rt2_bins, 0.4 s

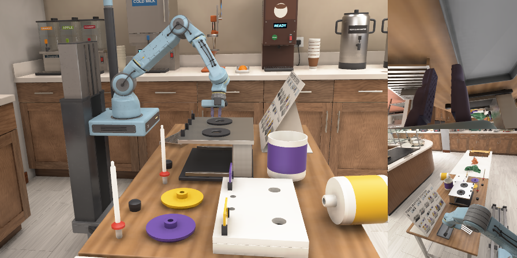R 553 -155 61, -1 -34 -94, 100 -3 0, 20. Base. Camera 700 -1842 477, -15 95 -26, 99 15 -3

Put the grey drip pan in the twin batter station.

0 129 129 127 128 129 127 185 128 128 128
